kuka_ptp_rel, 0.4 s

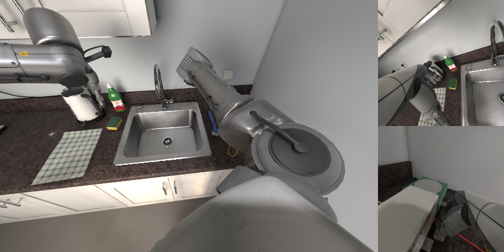R joints 89 33 145 88 -70 -11 5, 418 -739 36, 34 -20 -92, -51 -86 0, 0, tips 18 40 122, 19 60 124, 7 49 68, -11 46 60. L joints 111 37 -90 106 74 -75 96, 654 -54 354, 0 0 -100, -100 0 0, 104, tips 9 10 133, 25 -112 135, 6 -113 135, -11 -113 131. Torso joints 835. Base. Camera 117 -52 624, 53 -44 -73, -64 -77 0

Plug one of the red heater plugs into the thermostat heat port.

R: PTP_REL {A1 -0.81, A2 -0.88, A3 0.67, A4 -2.20, A5 -10.87, A6 0.97, A7 12.09}
L: PTP_REL {A1 0.05, A2 -0.18, A3 0.04, A4 -0.45, A5 0.20, A6 0.01, A7 -0.32}
SET_torso({t1 -1.6})
